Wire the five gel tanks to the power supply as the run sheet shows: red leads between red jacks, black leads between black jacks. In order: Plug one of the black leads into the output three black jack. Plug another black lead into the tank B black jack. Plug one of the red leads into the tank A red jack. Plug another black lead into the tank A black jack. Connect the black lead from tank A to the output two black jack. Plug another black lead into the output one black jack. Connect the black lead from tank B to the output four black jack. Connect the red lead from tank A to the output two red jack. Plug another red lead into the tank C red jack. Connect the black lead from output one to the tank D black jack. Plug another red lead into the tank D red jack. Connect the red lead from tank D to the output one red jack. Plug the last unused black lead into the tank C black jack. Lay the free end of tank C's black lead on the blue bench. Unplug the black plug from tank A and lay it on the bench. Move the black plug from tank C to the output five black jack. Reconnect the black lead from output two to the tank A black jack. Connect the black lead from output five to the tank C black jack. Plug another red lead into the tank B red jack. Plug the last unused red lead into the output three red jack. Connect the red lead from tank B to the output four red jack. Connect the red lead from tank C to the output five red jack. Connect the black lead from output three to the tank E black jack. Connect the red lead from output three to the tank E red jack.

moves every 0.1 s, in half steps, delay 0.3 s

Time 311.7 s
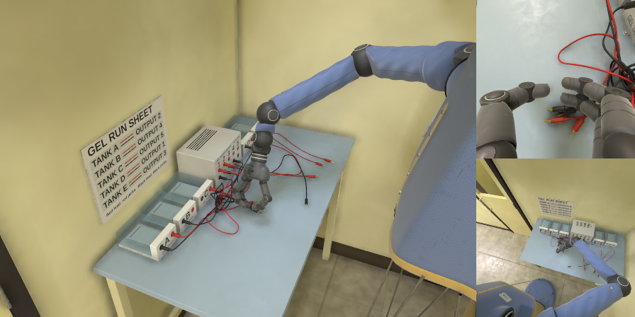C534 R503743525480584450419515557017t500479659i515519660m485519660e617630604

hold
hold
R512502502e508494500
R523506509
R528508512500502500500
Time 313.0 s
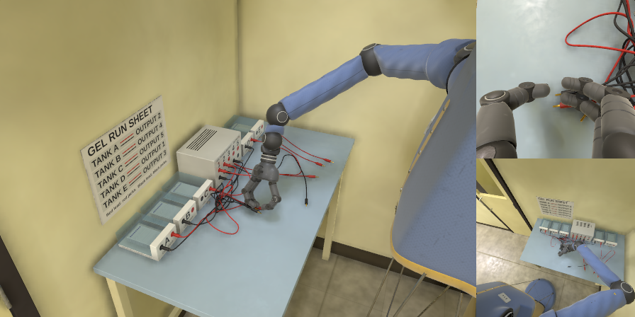C534 R513748530480584450420515558017t500479659i515519660m485519660e625631605

R491506465
R493498474498500498500m500502503
R497488485m500504504
R498488491
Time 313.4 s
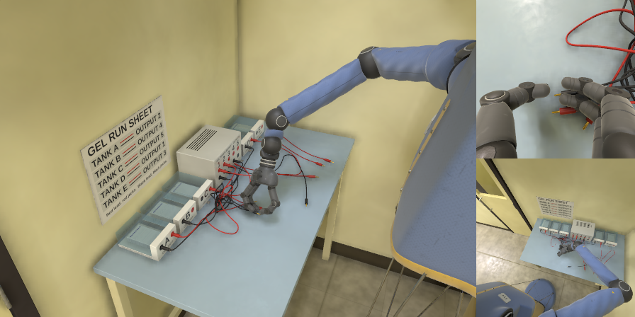C534 R511751527479585451420514558016t500479659i515519660m485517658e622632604

hold
hold
Rm500501500
hold
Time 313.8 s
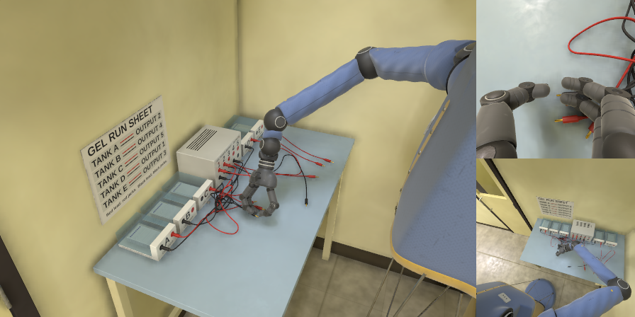C534 R510750524480585451420515558017t500479659i515519660m485519661e621633603

hold
Rm500500499
R498506502
R495512503m500499499
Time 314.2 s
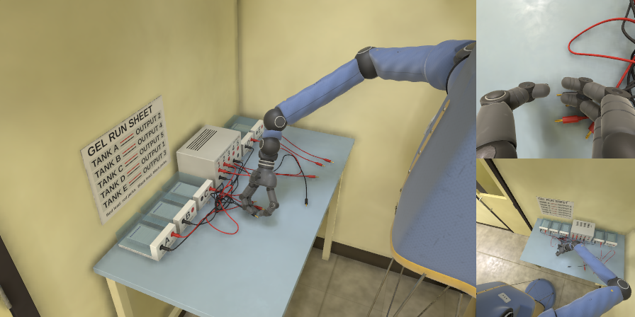C534 R510749524480584450420515558018t500479659i515519660m485520661e620633603

R491510494
R487508483
R485508474m500503502
R483508474m500504503
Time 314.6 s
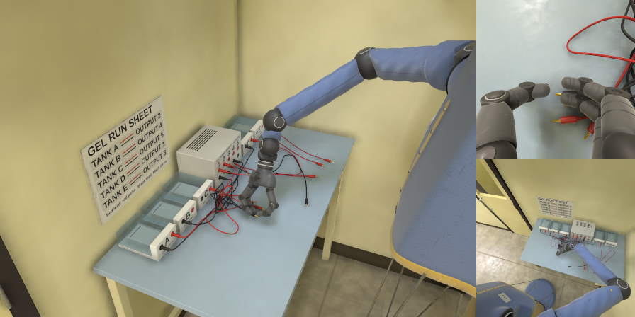C534 R509751524480584450420515558017t500479659i515519660m485518659e620633603

R483504474m500505505
R483504472m500507506
R483504474m500508506e477506491
R484496478e479500494
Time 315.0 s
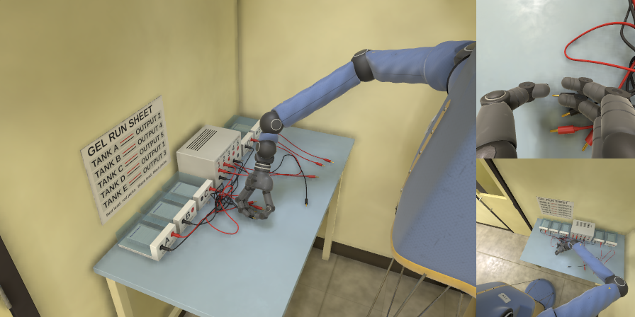C534 R505751521480585451420514558015t500479659i515519660m485515656e616635602

R490484488m500500499
R499476496
Rm500498499
R502492498m500498499
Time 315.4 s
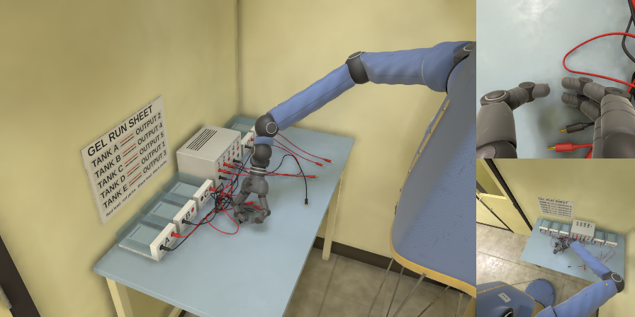C534 R501752516480584450420515558018t500479659i515519660m485522662e611636600

hold
hold
hold
hold
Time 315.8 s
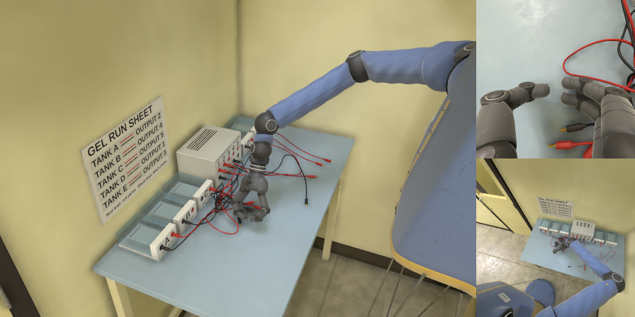C534 R501749516480584450420515558018t500479659i515519660m485520661e611635600

hold
R495484503502488500500
R491470506504472499500
R487470505507452497500
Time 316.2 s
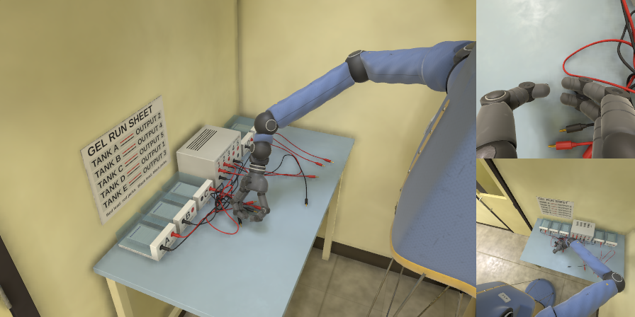C534 R501749516480584450420515558017t500479659i515519660m485519660e611635600

R487478502509434498500e389446473
R489482502511426498500e373440462
R491482502512426500500e375442454
R494482501512426500500e386440450
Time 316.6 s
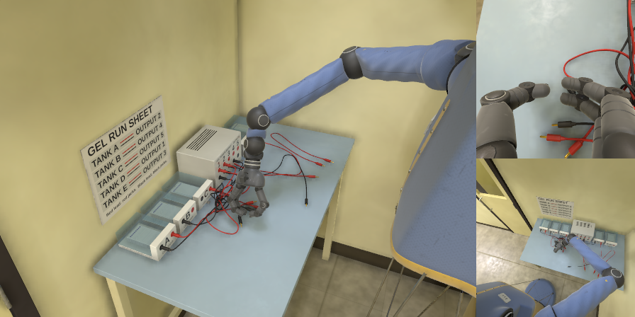C534 R500745517491586449410514541017t500479659i515519660m485519660e602630599

R494484499512426502500e389442445
R494486499511426504500
R494484499511426504500
R496486499509426506500
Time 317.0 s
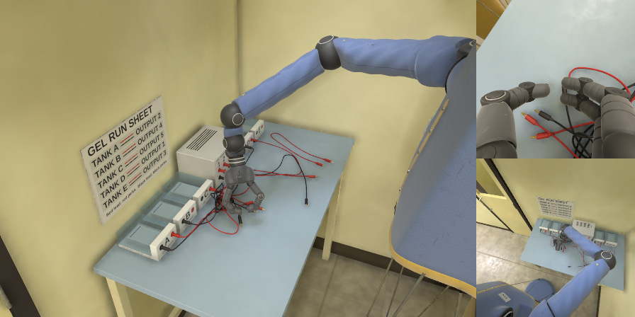C534 R498742519516589458401512487017t500479659i515519660m485519660e577617591

R496488499509426508500e426448444
R496488499509426508500
R496486499506426509500
R498488498502428511500
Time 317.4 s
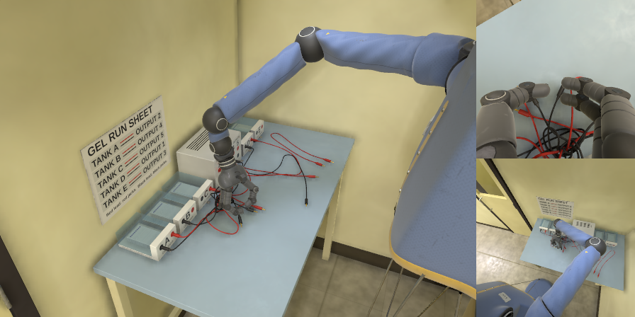C534 R497739520530593477423509437017t500479659i515519660m485519660e559606580

R498488500502428511500
R498490502502428511500e475456474
R496492501500428510500
R496494501496428509500
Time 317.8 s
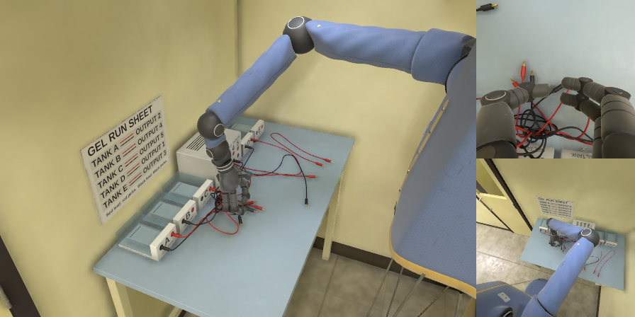C534 R496737520529596498468507406017t500479659i515519660m485519660e549595571

R495496503494428509500
R499502504494428509500
R497504504494428507500e530524535
R498506502493428507500
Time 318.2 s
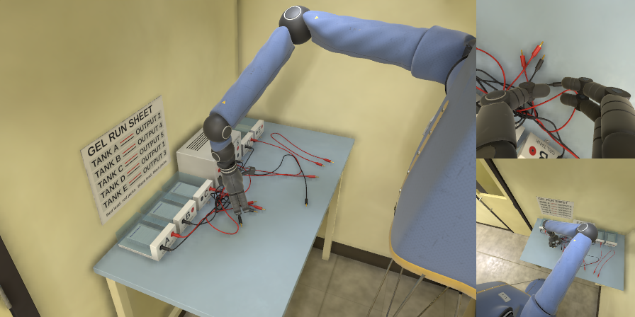C534 R495736522519598511523506403017t500479659i515519660m485519660e545586568

R499508504491428506500e534518534
R500508502491428504500e539532539
R500510502489430502500e539532539
R498510502489430502500e527510526
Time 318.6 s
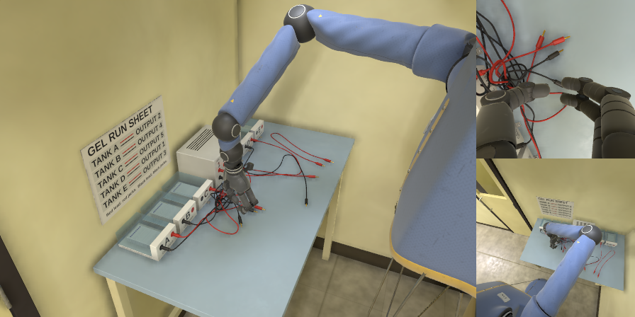C534 R494737523507599513571504430017t500479659i515519660m485519660e550587573

R498512502490428500500
R498514502490428498500
R495514503490432498500
R497522504492454498500
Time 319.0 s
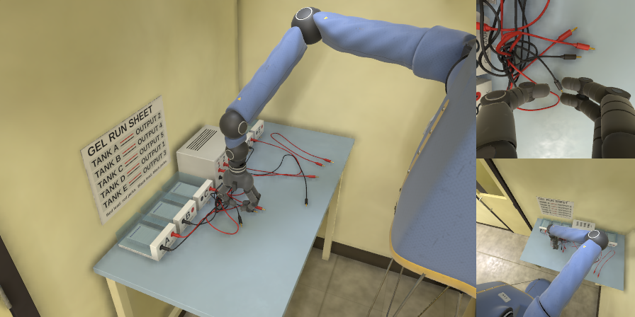C534 R493740524500600507597502478017t500479659i515519660m485519660e557590579

R498526502496480499500e514550511
R500516500
hold
hold
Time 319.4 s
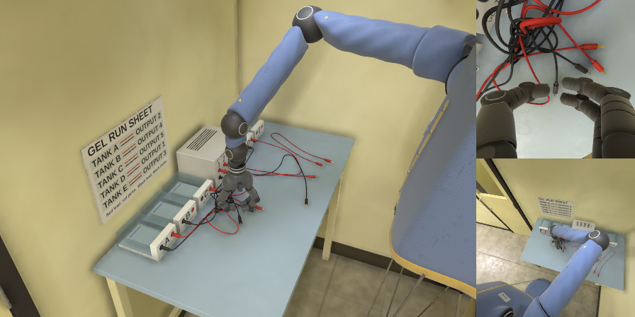C534 R492744525500600500597500525017t500479659i515519660m485519660e557590579

hold
R501498496
hold
hold
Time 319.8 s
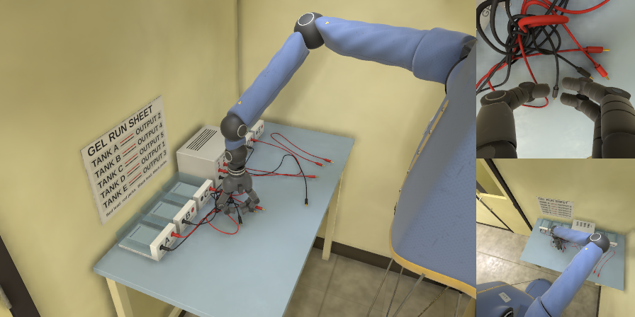C534 R492747526500600500596500527017t500479659i515519660m485519660e559595581

hold
hold
R503506495531500506500e455510460
R506514491560502514500e427548430
R502516488556502514500e431560429
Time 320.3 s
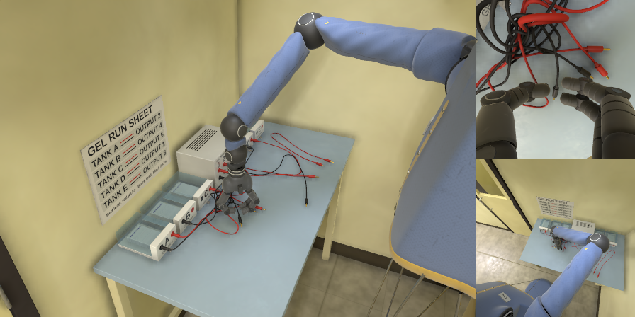C534 R492747525500600500596500527017t500479659i515519660m485519660e559595581

R502518492537502510500
R500512498522502504500
R502504498
hold
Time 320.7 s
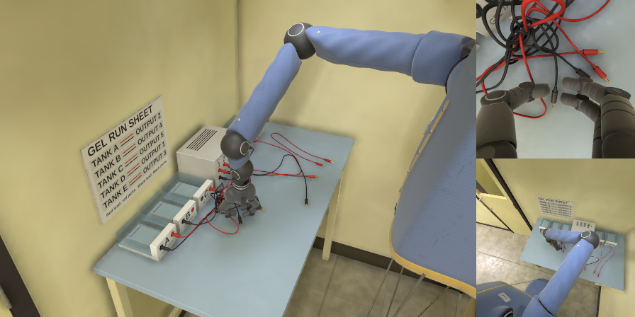C534 R493750525494595529597499526017t500479659i515519660m485519660e549602571

hold
hold
hold
hold
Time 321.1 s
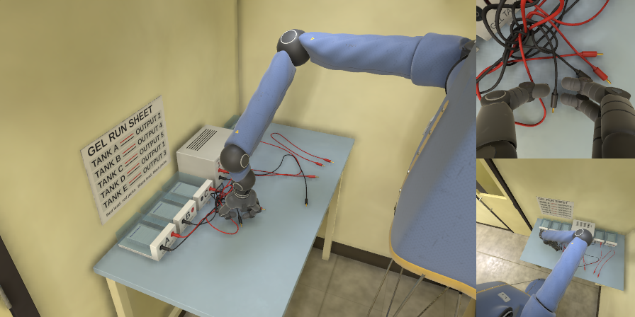C534 R493752526492592538597498525017t500479659i515519660m485519660e544604565

hold
hold
hold
Rt500504500i500495500m500496500
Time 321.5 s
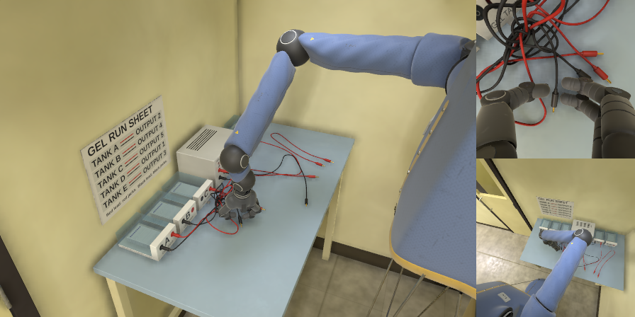C534 R493752525492592538597498525017t500479659i515519660m485519660e543605565

Rt500505500m500495500
R501498496t500505500i500495500m500495500
Rt500504500i500495500m500495500
Rt500504500i500495500m500495500
Rt500504500i500494500m500495500
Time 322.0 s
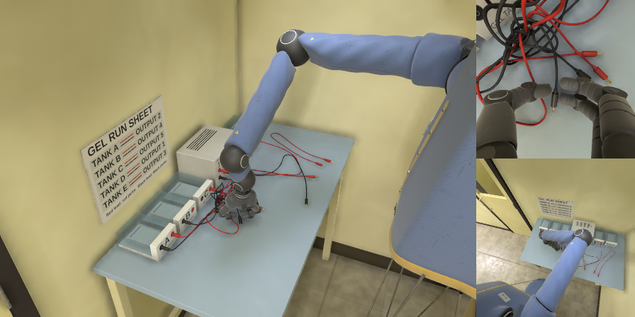C534 R493752525492592538597498525010t500483659i515515660m485515660e544605565

Rt500504500i500494500m500495500
Rt500499499i500494499m500500499
Rt500501499i500499500m500498499
Rt500504497i500499499m500496498
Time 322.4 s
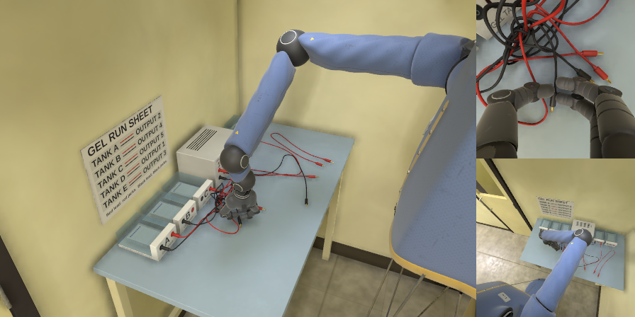C534 R493752525492592538597498525001t500487660i515509661m485511661e543605565

Rt500507497i500498498m500495498
Rt500507496i500497498m500493497
R500496498t500507496
R500482498
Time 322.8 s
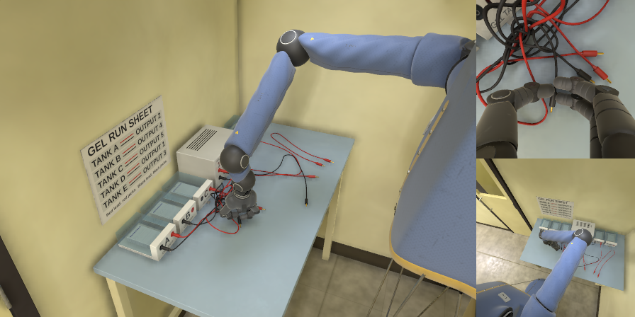C534 R493752525492592538597498525000t500487659i515505660m485511661e543605565

R502468498
R502458498i500499499
R501458496
R499472496500500500500
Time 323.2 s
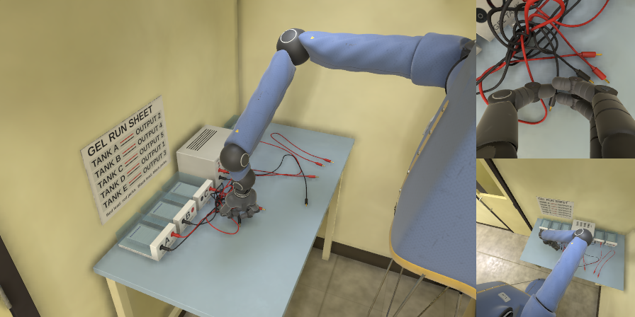C534 R493749525492592538597498525000t500488659i515503658m485512662e544604565

hold
hold
hold
hold
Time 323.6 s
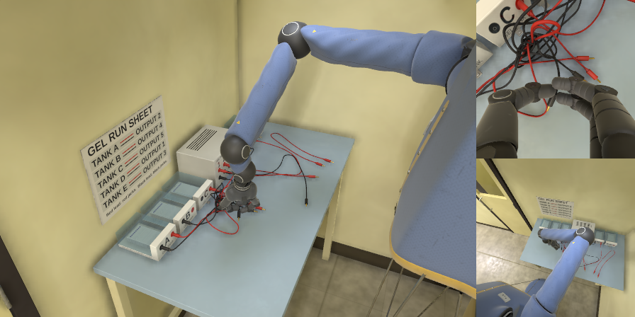C534 R493743525492592538597498525000t500488659i515503658m485512662e544599567

hold
R502496498
hold
hold
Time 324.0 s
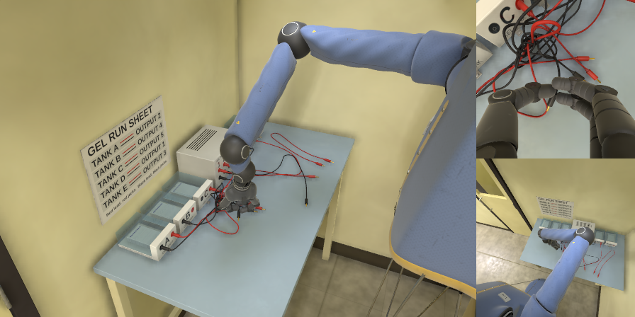C534 R493743525492592538597498525000t500488659i515503658m485512662e544599567

hold
R506480489498500500500
R515466477494500499500
R524476462480502496500
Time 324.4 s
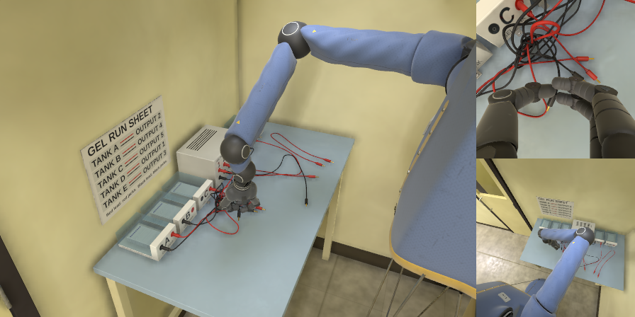C534 R493743525492592538597498525000t500488659i515503658m485512662e545599567

R531498449467504493500
R530528453461504492500
R525552460459504492500e563552552
R519558469467502493500
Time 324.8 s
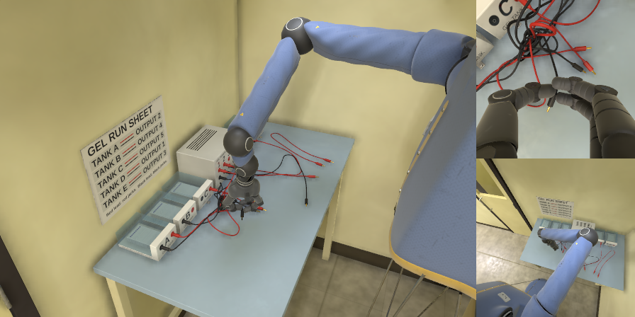C534 R497739519494596528597499524000t500488659i515503658m485511662e548596570

R511550478478502498500
R507538485
R504528491
R503514495498500500500
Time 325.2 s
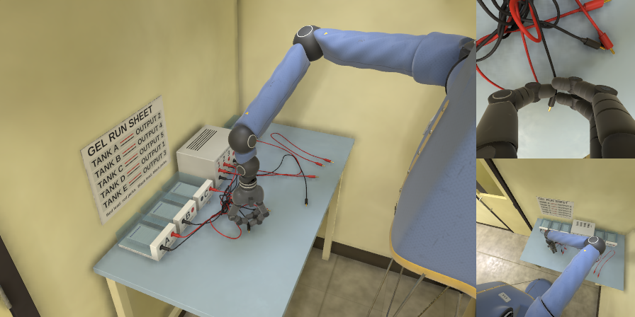C534 R502750512500600503598499522000t500488659i515503658m485511661e559605580

hold
hold
hold
hold
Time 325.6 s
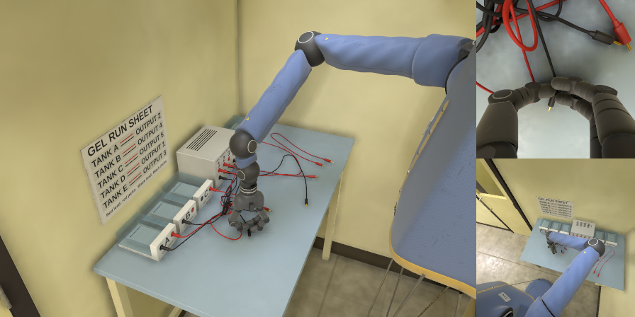C534 R502755511500600500598500522000t500488659i515502657m485511661e561611580

hold
Rt500502497i500504501m500497497
Rt500496499i500512502m500504498
Rt500492501m500508499
Rt500492501i500515503m500508500
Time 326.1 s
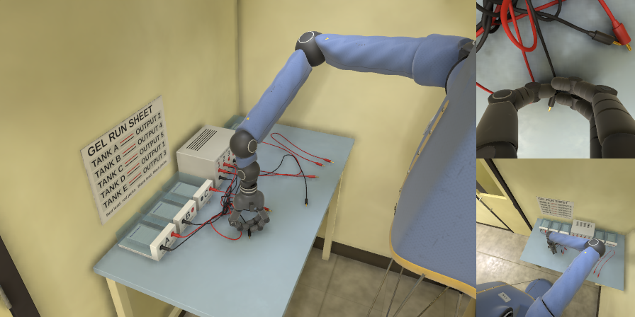C534 R502755511500600500598500522000t500488659i515502657m485511661e561611581

Rt500493501
Rt500497499i500505500
Rt500500499i500501500
R500494498
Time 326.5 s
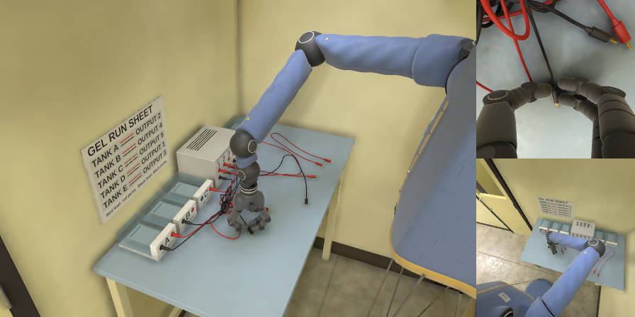C534 R502755510500600500598500522012t500481659i515514659m485517660e561611581

R500480498500508500500
R500464498500516500500
R501456496500526500500
R500458492500532500500
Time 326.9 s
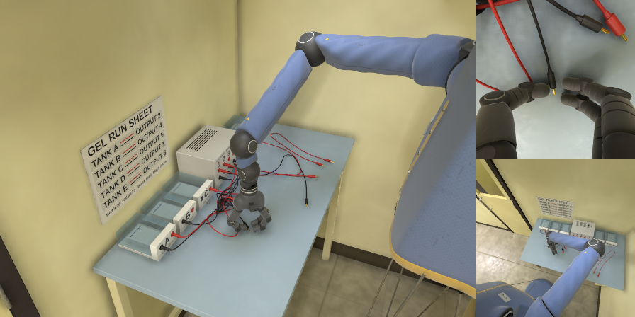C534 R502755510500600500598500522018t500479658i515519660m485519660e561611581

R502480488500522500500
R502500488500512500500
R502504492
hold
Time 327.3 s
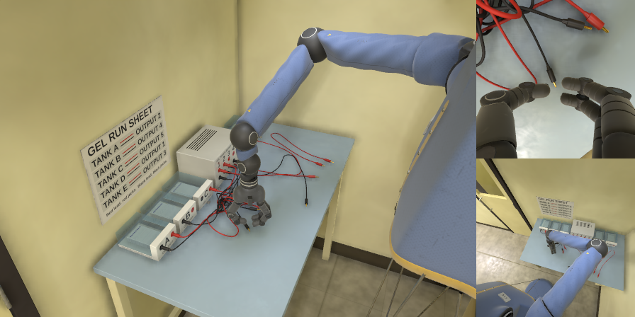C534 R503747510500600500600500503017t500479658i515519660m485519660e563608583

hold
hold
hold
R491492513500482500500
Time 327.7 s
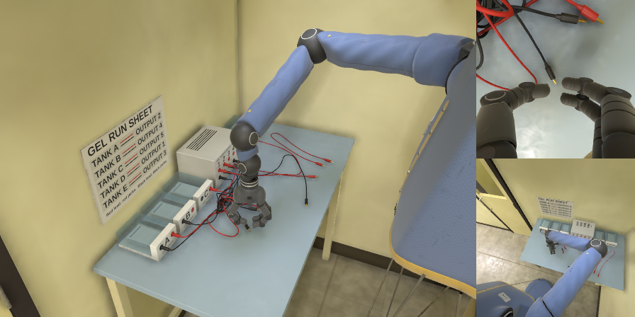C534 R503747509500600500600500498017t500479658i515519660m485519660e563609582

R482488527500464500500e501476504
R481488531500450500500e496464501
R484492529502440500500e494470499
R485500525502452500500
R491510516500470500500
